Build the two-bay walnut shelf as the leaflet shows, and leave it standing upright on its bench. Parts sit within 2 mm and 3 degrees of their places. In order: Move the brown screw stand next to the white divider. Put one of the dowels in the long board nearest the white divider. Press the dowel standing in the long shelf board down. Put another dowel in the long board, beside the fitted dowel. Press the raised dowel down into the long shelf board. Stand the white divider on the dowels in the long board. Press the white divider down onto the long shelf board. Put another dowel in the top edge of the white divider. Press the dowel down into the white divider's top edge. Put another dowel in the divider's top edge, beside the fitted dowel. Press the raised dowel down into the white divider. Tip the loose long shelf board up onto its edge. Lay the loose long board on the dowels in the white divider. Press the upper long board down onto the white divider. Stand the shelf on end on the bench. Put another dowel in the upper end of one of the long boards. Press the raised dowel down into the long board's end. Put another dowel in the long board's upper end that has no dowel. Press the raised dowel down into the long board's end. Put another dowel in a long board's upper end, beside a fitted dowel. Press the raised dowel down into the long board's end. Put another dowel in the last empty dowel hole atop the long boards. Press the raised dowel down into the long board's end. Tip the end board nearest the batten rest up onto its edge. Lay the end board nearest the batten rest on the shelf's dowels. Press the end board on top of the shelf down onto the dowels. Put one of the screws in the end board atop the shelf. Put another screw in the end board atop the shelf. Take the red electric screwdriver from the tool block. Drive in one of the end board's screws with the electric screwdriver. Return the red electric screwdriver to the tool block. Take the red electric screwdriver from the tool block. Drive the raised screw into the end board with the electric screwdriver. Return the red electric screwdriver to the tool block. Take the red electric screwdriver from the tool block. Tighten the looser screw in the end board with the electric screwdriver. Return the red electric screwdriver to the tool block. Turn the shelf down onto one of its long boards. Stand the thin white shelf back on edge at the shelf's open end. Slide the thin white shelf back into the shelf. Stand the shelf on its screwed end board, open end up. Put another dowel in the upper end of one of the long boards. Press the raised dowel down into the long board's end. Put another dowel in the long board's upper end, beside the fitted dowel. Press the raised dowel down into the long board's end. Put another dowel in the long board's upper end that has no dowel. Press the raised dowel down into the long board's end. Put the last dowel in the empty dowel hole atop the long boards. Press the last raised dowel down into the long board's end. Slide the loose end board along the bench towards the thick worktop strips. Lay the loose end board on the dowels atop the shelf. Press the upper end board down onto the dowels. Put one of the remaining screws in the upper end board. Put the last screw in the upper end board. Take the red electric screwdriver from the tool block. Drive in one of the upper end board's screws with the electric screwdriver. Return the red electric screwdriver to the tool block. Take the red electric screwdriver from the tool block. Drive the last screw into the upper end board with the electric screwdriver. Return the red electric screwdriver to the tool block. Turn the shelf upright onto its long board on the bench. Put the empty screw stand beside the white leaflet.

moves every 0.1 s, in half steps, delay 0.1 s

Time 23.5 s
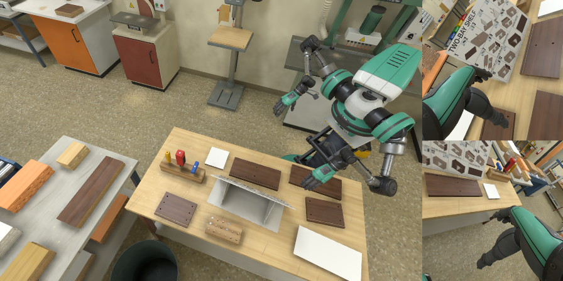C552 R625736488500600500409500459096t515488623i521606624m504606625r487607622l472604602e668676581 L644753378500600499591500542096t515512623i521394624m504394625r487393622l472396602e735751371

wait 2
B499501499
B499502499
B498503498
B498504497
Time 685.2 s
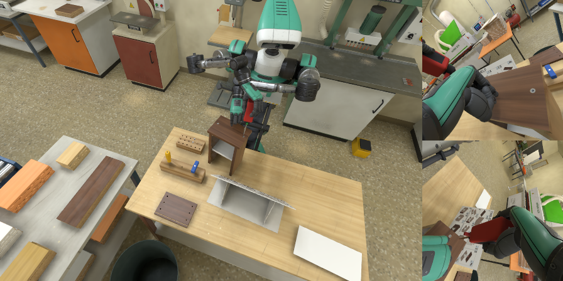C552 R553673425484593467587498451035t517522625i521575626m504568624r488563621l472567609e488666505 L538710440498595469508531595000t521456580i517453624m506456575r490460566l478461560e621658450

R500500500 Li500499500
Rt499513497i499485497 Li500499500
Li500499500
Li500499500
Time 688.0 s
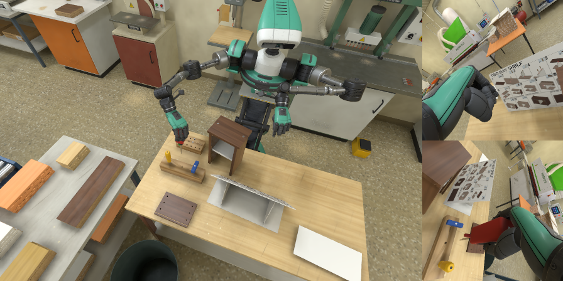C552 R469711413486597483576499435035t514521624i521575626m504568625r488563621l472567609e481683512 L587699412498595469507531595000t521456580i518452625m506456575r490460566l478461560e676660451

R492584501502502500500e499534504
R496570499e502528502
R498562500e502524502
R500558502e500522500
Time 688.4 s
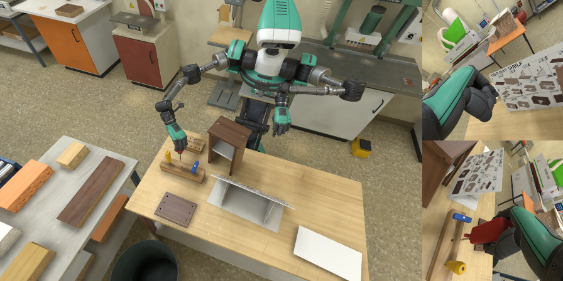C552 R467730413486598484575500434035t514521624i521575626m504568625r488563621l472567609e481690512 L587700412498595469507531595000t521456580i518452625m506456575r490460566l478461560e676660451

R502550502
R502536500
R502516500
Rt502514497
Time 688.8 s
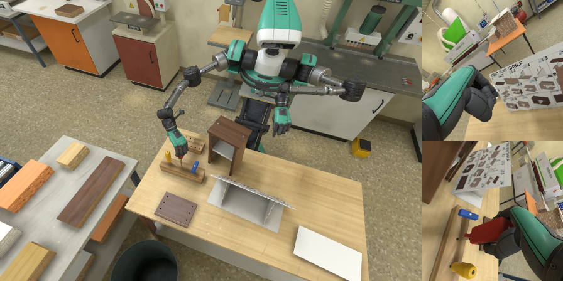C552 R467740413486598484575500434035t514521624i521575626m504568625r488563621l472567609e482693512 L587699412498595469507531595000t521456580i518452625m506456575r490460566l478461560e676660451

hold
hold
hold
hold
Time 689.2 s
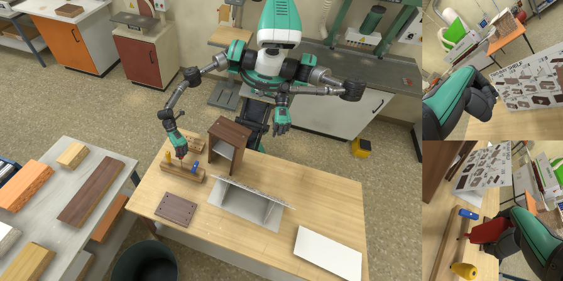C552 R467740413486598484575500434035t515521624i521575626m504568625r488563621l472567609e482693512 L587699412498595469507531595000t521456580i518452625m506456575r490460566l478461560e676660451

R503494504
R505492507 L500498500
R503494506
R501496504
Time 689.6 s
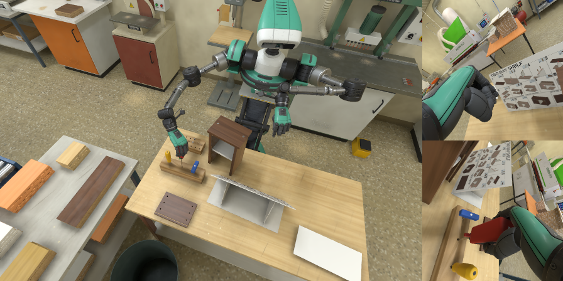C552 R468739414486598484575500434035t515521624i521575626m504568625r488563621l472567609e481693514 L587699412498595469507531595000t521456580i518452625m506456575r490460566l478461560e676660451

hold
hold
R500508500498500498500
R498516500499500496500
R498518500
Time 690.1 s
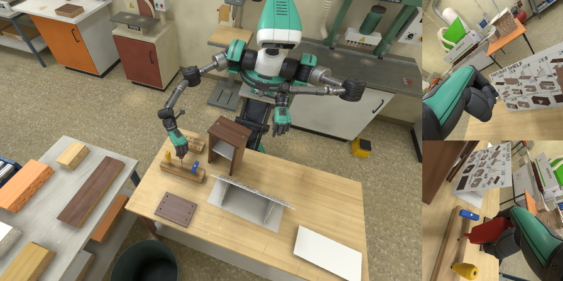C552 R468741414487598483575499434035t515521624i521575626m504568625r488563621l472567609e481694514 L587699412498595469507531595000t521456580i518452625m506456575r490460566l478461560e676660451

R500512500
R502510500
R502510500
R502512500
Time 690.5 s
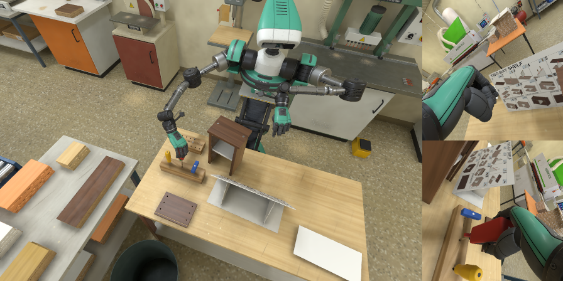C552 R468744414488598483575498434035t515521624i521575626m504568625r488563621l472567609e482695513 L587699412498595469507531595000t521456580i518452625m506456575r490460566l478461560e676660451

R500512500
R500506500m500502501
R500500502
hold
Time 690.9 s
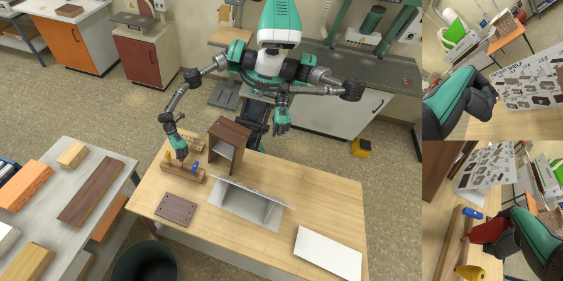C552 R468746413488598483575498434035t515521624i521575626m504568625r488563621l472567609e482696513 L587699412498595469507531595000t521456580i518452625m506456575r490460566l478461560e676660451

hold
R502510500
R502526500
R500536500
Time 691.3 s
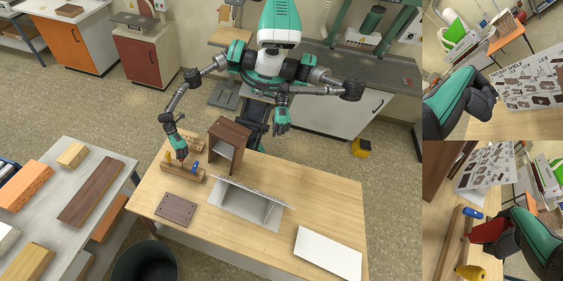C552 R468748414488598483575498434035t515521624i521575626m504569625r488563621l472567609e482697513 L587699412498595469507531595000t521456580i518452625m506456575r490460566l478461560e676660451

R500536500 L500500500
R499548504
R497560504t505512498i500485497m501499500
R496554503t504513498i501486498m501496499
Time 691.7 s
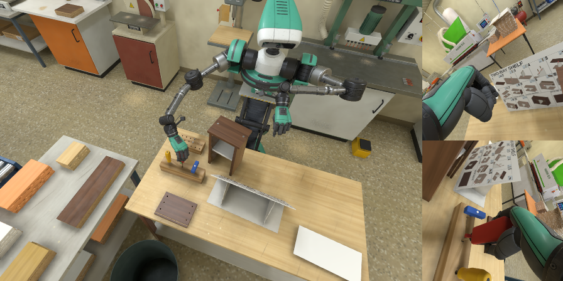C552 R468752413488597481575497434035t512523624i520575626m504571626r488563621l472567609e484700512 L588699412498595469507531595000t521456580i518452625m506456575r490460566l478461560e676660451

hold
hold
hold
R503498508t501509498i499489498m500496498
